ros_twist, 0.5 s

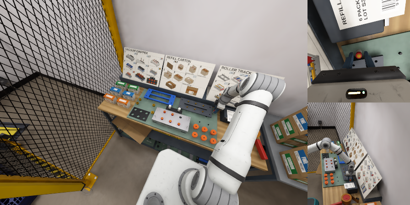R 681 -67 827, 0 0 -100, -100 3 0, 33. Base. Camera -9 184 1574, 55 28 -79, 46 -89 0

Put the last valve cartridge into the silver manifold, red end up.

twist: {linear: {x: 0.000, y: 0.000, z: 0.000}, angular: {x: 0.00, y: 0.00, z: 0.00}}
gripper: {position: 0.000}
cmd_vel: {linear: {x: 0.000, y: 0.000}, angular: {z: 0.000}}
